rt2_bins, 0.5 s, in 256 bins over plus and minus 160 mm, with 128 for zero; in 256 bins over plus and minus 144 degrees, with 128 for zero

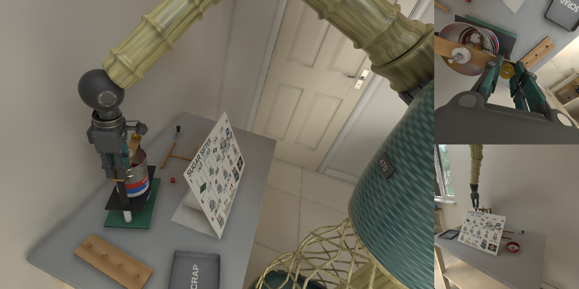R 807 52 269, 0 0 -100, -33 95 0, 25. Base. Camera 488 408 720, 12 -78 -61, -96 -26 14

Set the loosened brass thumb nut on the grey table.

0 128 128 128 128 128 182 208 128 128 128
